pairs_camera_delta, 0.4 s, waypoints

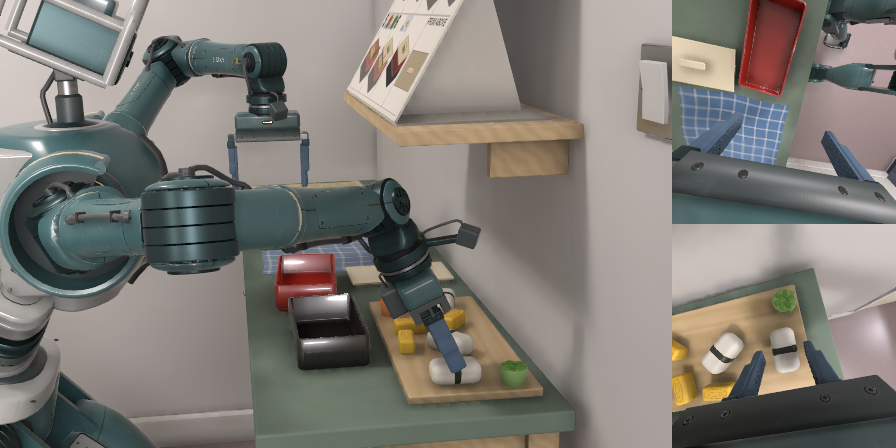R 142 160 1107, 44 86 25, 9 24 -97, 54. L -116 -76 1554, 2 97 24, -100 4 -7, 110. Base. Camera 1281, -2 -97 -24

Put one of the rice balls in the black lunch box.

R: position x=+4 y=+18 z=+5 | base forward=+0 left=+0 turn_left=+0.0
